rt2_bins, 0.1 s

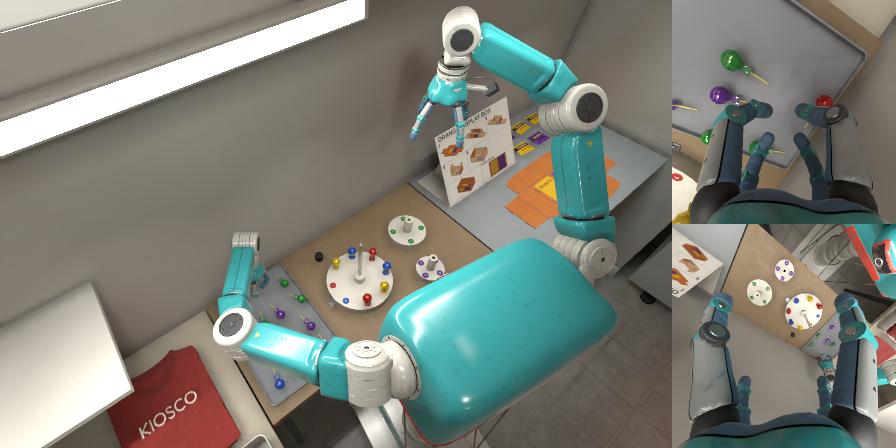R 402 -116 617, 0 0 -100, 0 100 0, 126, tips 0 -73 123, 72 0 123, 0 72 123, -72 0 123. L 523 415 96, -7 13 -99, 14 98 12, 38, tips 0 26 123, 26 0 123, 0 -25 124, -25 0 123. Base. Camera -134 410 1163, 56 -26 -79, -45 -89 -3

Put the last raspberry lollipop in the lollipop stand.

0 128 128 128 128 128 128 0 128 128 128 128 128 128 128 128 128 128 128 128 136 136 127 125 121 106 178 128 128 128 128 128 128 128 128 128 128 128 128 128 128 128
